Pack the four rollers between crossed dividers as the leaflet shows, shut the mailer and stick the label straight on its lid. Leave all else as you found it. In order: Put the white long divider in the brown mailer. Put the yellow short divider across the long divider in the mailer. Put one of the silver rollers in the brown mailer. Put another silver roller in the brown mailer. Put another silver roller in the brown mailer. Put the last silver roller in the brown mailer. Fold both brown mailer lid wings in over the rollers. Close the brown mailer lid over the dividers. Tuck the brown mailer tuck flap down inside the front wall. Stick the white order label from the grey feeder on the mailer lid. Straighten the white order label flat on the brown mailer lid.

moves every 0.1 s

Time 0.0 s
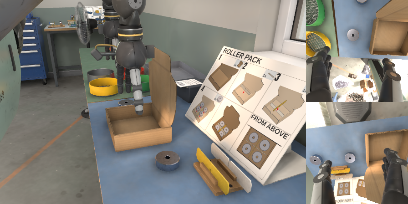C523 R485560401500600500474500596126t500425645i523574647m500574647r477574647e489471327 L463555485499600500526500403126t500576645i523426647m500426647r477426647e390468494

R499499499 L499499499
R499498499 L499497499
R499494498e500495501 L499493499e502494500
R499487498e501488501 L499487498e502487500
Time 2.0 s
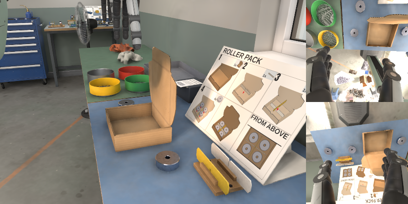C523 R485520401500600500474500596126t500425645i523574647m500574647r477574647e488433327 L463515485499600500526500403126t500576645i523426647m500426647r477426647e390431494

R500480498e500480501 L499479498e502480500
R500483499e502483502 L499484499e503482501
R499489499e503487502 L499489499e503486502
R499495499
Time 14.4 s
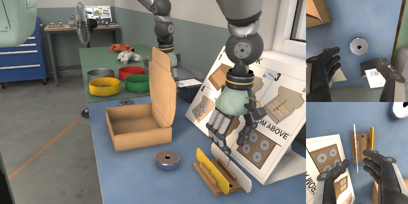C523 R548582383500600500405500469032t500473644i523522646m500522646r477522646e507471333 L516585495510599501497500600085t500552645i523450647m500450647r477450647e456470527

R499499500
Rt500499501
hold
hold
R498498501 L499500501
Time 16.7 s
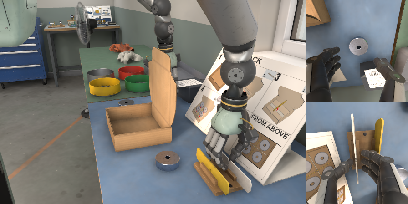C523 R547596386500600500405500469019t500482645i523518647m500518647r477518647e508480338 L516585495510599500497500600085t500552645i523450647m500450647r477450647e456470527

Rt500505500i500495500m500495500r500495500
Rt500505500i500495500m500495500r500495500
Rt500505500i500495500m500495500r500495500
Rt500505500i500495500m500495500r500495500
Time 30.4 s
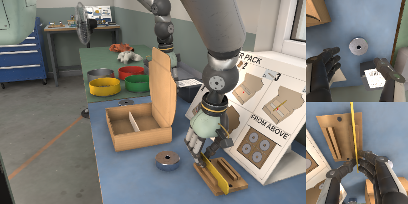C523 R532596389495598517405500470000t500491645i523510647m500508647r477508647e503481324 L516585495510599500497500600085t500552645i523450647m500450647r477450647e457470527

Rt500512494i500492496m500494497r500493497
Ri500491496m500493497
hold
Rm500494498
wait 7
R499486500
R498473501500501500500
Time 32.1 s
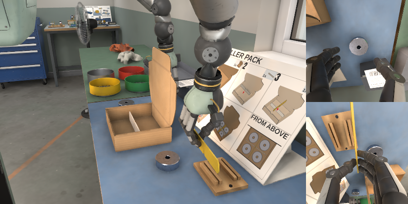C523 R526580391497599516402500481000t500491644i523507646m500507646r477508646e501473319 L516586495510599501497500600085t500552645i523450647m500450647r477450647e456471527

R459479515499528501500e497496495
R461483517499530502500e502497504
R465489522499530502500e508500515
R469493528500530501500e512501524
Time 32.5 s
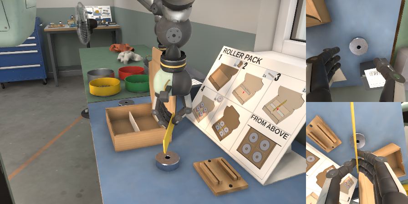C523 R510573399502599516403498526000t500491644i523507646m500507646r477508646e501472320 L516585495510599501497500600085t500552645i523450647m500450647r477450647e456470527

R473499534500530501500e516505534
R476502540501531502500e518505547
R479506546502529502500
R482510548502527501500
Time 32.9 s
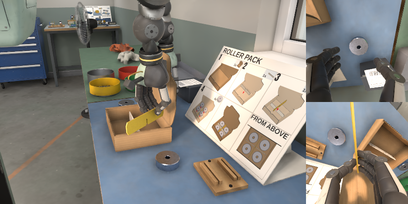C523 R499574416507599515424495565000t500491644i523507646m500507646r477508646e508474339 L516585495510599500497500600085t500552645i523450647m500450647r477450647e456470527

R485512548501526500500
R488513547502525500500
R490512543503523500500e501514549
R492510535502520500500
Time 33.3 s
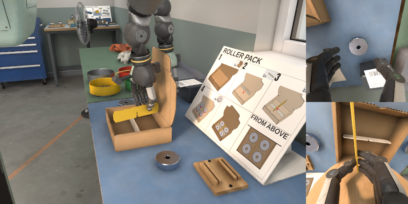C523 R494580437512598514453493588000t500491644i523507646m500507646r477508646e511481363 L516586496510599500497500600085t500552645i523450647m500450647r477450647e456471527

R494507525502515500500
R496505516502510500500
R498502507501505500500
hold
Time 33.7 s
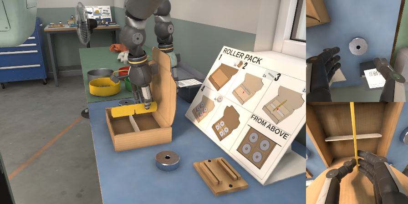C523 R492582445514598514469491595000t500491644i523507646m500507646r477508646e510484373 L516586496510599500497500600085t500552645i523450647m500450647r477450647e456470527

hold
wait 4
R500499499
hold
hold
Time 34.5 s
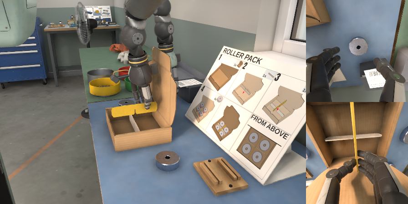C523 R493582445514598514469491594000t500491644i523507646m500507646r477508646e510484372 L516586496510599500497500600085t500552645i523450647m500450647r477450647e456471527

hold
R498507498501501500500
R497515498502502500500
R498515498
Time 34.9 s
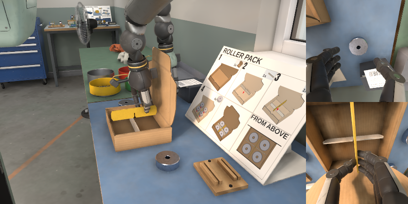C523 R492587445514598515470489595000t500491644i523507646m500507646r477508646e510487372 L516586496510599500497500600085t500552645i523450647m500450647r477450647e456471527

R499511499501500500500
R499505499501500500500
hold
hold
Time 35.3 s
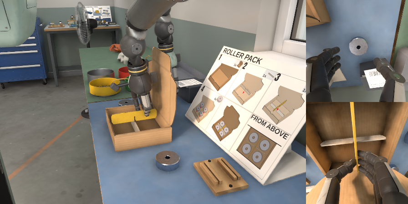C523 R492589445514598516470489595000t500491644i523507646m500507646r477508646e510489371 L516586496510599500497500600085t500552645i523450647m500450647r477450647e456471527

R499501499
R499503499i500495498m500493497
R499503500
R499503500
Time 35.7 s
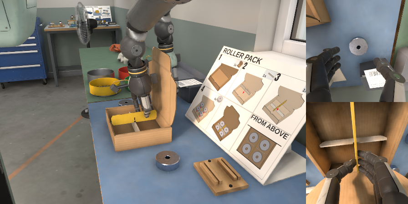C523 R492590445514598516470489595000t500491644i523507646m500507646r477507646e510490371 L516586496510599500497500600085t500552645i523450647m500450647r477450647e456471527

R499504499
R499505499
R499505499
R499504499
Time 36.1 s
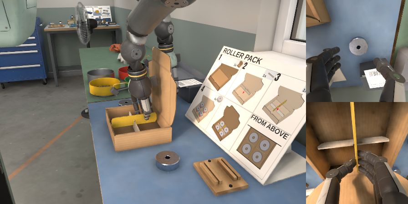C523 R492592445514598516470489595000t500491644i523507646m500507646r477507646e510491371 L516586496510599500497500600085t500552645i523450647m500450647r477450647e456471527

R499505499
R499505499
R499505499
R499505500e500500502
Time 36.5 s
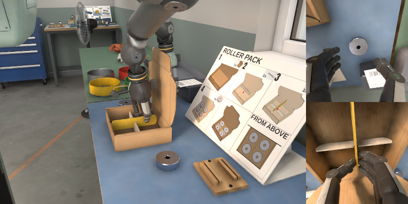C523 R492595444513598516470489595000t500491644i523507646m500507646r477507646e509493371 L516586496510599500497500600085t500552645i523450647m500450647r477450647e456471527

R499505500
R500504499
R500504499
R500504499
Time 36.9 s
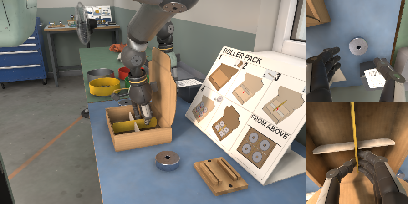C523 R492597445514598516470489595000t500491644i523507646m500507646r477507646e509494372 L516586496510599500497500600085t500552645i523450647m500450647r477450647e456471527

R499504499
hold
R499501499
R499502499
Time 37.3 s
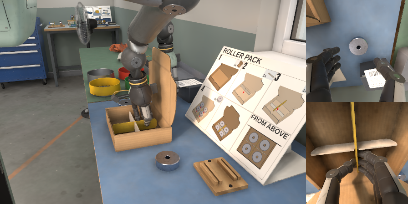C523 R492598445514598516470488595000t500492644i523507646m500507646r477508646e509494372 L516586496510599500497500600085t500552645i523450647m500450647r477450647e456471527

R499502499
R499499499
hold
hold
hold
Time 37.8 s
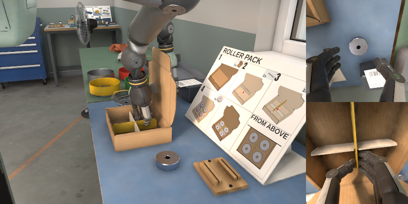C523 R492598445514598516470489595000t500492644i523507646m500507646r477508646e509495372 L516586496510599500497500600085t500552645i523450647m500450647r477450647e456471527

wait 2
Rt500507497i500497499m500496498r500496498
Rt500501500i500499500m500499500r500499500
Rt500499500i500501500m500501500r500501500
hold
Rt500499500i500501500m500501500r500501500
Ri500501500m500501500r500501500
Rt500496500i500504500m500504500r500504500
Rt500493500i500506500m500506500r500506500
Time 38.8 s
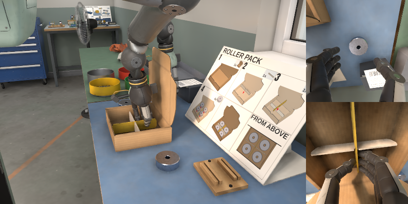C523 R492598445514598516470489595004t500489645i523510647m500510647r477510647e509495372 L516586496510599500497500600085t500552645i523450647m500450647r477450647e456471527

hold
Rt500496500
Ri500502500
Rm500501500
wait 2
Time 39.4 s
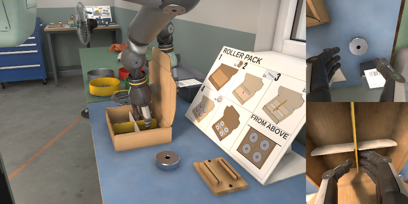C523 R492598445514598516470489595015t500483645i523515647m500515647r477515647e509495372 L516586496510599500497500600085t500552645i523450647m500450647r477450647e456471527

Lt500505500i500508500m500506500r500508500
hold
Lt500505500i500508500r500508500
Li500508500r500508500
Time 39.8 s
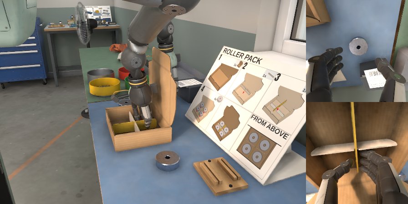C523 R492598445514598516470489595015t500483645i523515647m500515647r477515647e509495372 L516586496510599500497500600084t500557645i523458647m500455647r477458647e456471527

Li500508500r500508500
Lt500501500i500508499r500508499
Lt500501500i500508499r500508499
Li500508499r500508499
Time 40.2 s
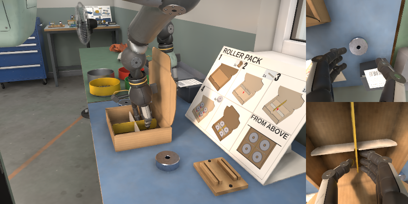C523 R492598445514598516470489595015t500483645i523515647m500515647r477515647e509495372 L516586496510599500497500600085t500558645i523467646m500455647r477467646e456471527

Lt500501500i500508499r500508499
Li500508498r500508498
Li500508498r500508498
Li500508498r500508498
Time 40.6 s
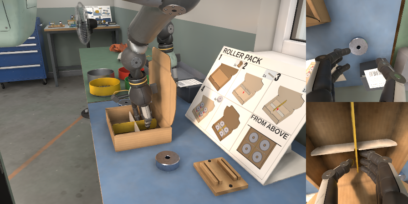C523 R492598445514598516470489595015t500483645i523515647m500515647r477515647e509495372 L516586496510599500497500600086t500559645i523477644m500455647r477477644e456471527

Li500507498r500507498
Li500507498r500507498
L499499498i500507497r500507497
Li500507497r500507497
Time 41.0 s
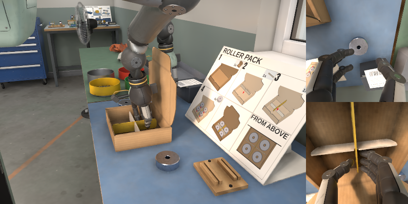C523 R492598445514598516470489595015t500483645i523515647m500515647r477515647e509495372 L516586495510599500497500600086t500559645i523486641m500455647r477486641e456471527

Li500507497r500507497
Li500507497r500507497
Li500507497r500507497
Li500507497r500507497
